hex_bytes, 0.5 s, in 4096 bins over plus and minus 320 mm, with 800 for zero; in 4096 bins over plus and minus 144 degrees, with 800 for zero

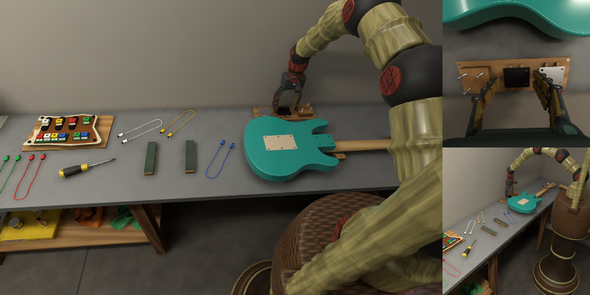R 327 785 877, 0 100 0, -100 0 -8, 82. Base. Camera 832, 2 78 62, 100 -3 0

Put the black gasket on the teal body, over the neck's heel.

7FE80184B800800800849800800800
